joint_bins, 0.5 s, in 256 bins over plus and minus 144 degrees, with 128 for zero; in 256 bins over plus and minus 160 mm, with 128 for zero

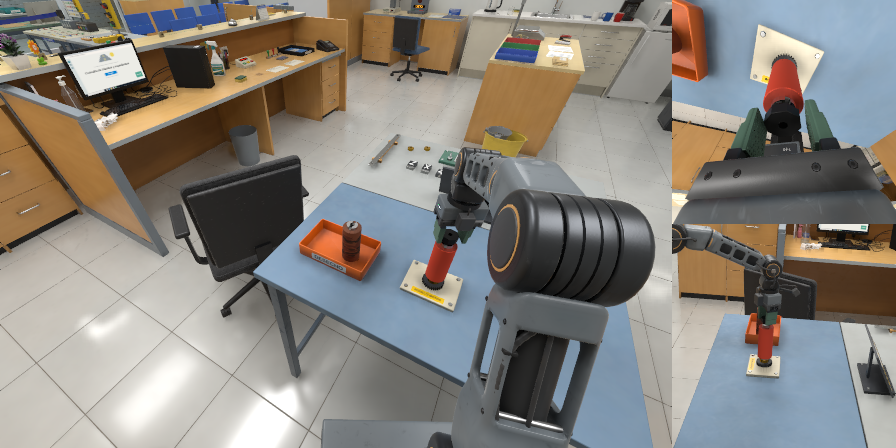R joints 12 23 91 1 66 167, 528 -98 204, 0 1 -100, 2 -100 -1, 49. Torso joints 479. Base. Camera 23 168 694, 74 1 -67, 2 -100 0

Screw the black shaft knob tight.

128 128 128 128 128 81 133 128 128 128 128
